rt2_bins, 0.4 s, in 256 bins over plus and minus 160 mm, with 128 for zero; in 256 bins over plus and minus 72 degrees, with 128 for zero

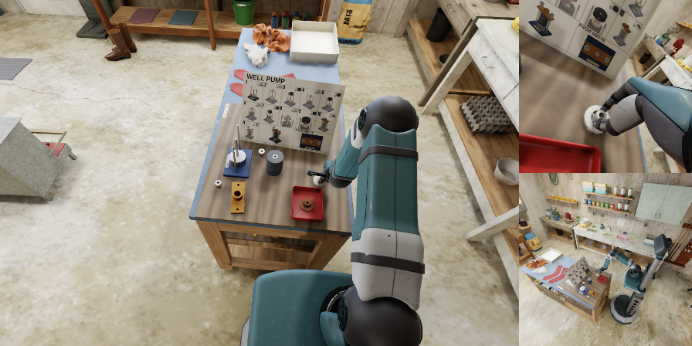R 608 -19 36, 6 17 -98, 95 -31 0, 6, tips 15 30 124, 16 59 126, 6 44 67. Base. Head 6 56. Camera 11 180 925, 56 6 -83, 10 -100 0

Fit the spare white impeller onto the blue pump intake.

0 127 127 126 154 119 96 255 128 128 128 128 128 128 128 128 126 128 128 128 128 128
